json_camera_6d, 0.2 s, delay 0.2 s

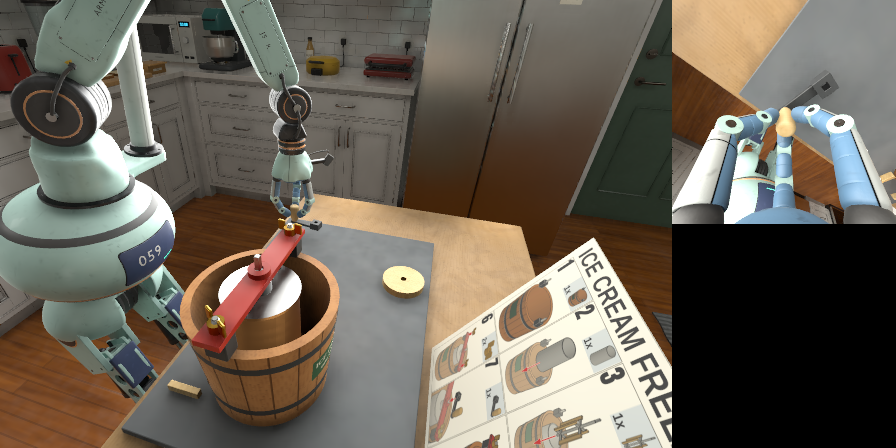R -101 -35 852, -3 85 53, -7 53 -85, 16, tips 0 -15 147, 16 9 146, -14 8 147. Base. Camera 499, 2 -85 -53
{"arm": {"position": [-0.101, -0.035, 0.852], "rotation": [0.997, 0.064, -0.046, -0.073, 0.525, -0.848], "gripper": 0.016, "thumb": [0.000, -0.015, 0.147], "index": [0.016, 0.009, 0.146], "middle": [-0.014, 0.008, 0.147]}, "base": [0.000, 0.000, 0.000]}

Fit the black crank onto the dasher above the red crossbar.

{"arm": {"position": [-0.098, -0.068, 0.765], "rotation": [0.872, 0.283, -0.400, -0.489, 0.446, -0.750], "gripper": 0.001, "thumb": [0.000, -0.001, 0.140], "index": [0.000, 0.000, 0.137], "middle": [0.003, -0.003, 0.137]}, "base": [0.000, 0.000, 0.000]}
